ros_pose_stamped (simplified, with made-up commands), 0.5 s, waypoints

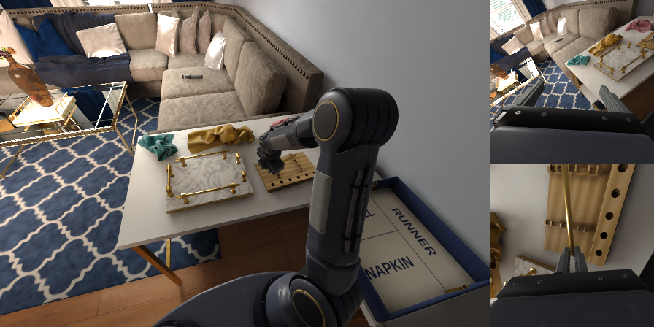R 510 -291 63, 27 -15 -95, -94 -25 -22, 9. L 377 443 370, 81 -41 -42, -56 -73 -38, 110. Base. Head -19 47. Camera 47 -25 669, 64 -22 -74, -33 -94 0
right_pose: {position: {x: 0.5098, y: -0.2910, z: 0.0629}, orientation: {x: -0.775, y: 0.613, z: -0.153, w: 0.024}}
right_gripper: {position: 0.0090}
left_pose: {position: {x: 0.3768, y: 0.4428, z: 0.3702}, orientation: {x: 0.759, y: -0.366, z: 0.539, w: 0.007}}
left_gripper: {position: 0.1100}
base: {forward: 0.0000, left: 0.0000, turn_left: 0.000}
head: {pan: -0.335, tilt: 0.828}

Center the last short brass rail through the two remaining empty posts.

right_pose: {position: {x: 0.4215, y: -0.2258, z: 0.1054}, orientation: {x: -0.927, y: 0.351, z: -0.125, w: 0.028}}
right_gripper: {position: 0.0000}
left_pose: {position: {x: 0.3771, y: 0.4427, z: 0.3702}, orientation: {x: 0.759, y: -0.366, z: 0.539, w: 0.007}}
base: {forward: 0.0001, left: 0.0001, turn_left: 0.000}
